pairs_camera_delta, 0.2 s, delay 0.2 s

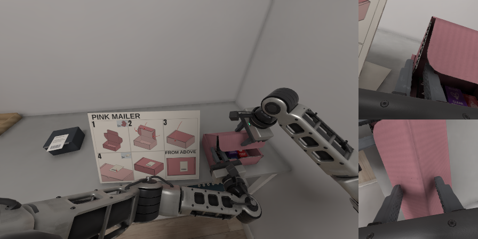R 251 69 484, -3 54 84, -12 -84 53, 53. L 156 129 506, -18 -61 77, 98 -16 10, 18. Base. Head 10 42. Camera 544, 0 -74 -67

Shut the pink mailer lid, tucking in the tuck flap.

R: position x=+0 y=+0 z=+2 rotation rx=+0.2 ry=+0.0 rz=+0.0 grip=-1 | L: position x=-21 y=+27 z=-32 rotation rx=-3.2 ry=+1.1 rz=+0.9 | base forward=+0 left=+0 turn_left=+0.0 | head pan=-0.1 tilt=+0.0
